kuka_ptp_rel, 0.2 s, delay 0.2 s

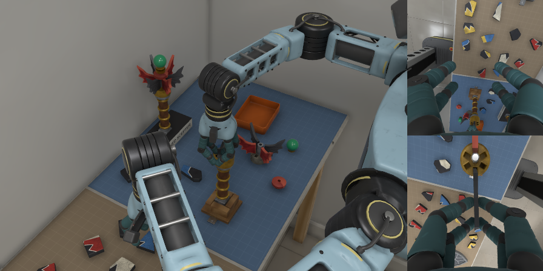R joints 88 13 -87 90 -92 92 62, 445 19 294, 0 0 -100, -97 -25 0, 1, tips 19 -7 130, 19 10 130, -19 7 131, -19 -4 131. L joints 112 78 -98 117 -80 99 48, 403 330 370, 0 0 -100, 99 15 0, 56, tips 18 36 131, 19 -36 131, -19 -36 131, -19 36 131. Torso joints 785. Base. Camera 75 723 1107, 37 -63 -68, -87 -50 0

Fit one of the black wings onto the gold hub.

R: PTP_REL {A1 -0.35, A2 -0.03, A3 -0.30, A4 0.03, A5 -0.34, A6 -0.38, A7 0.08}
R: GRIP(0.0)
L: GRIP(56.1)
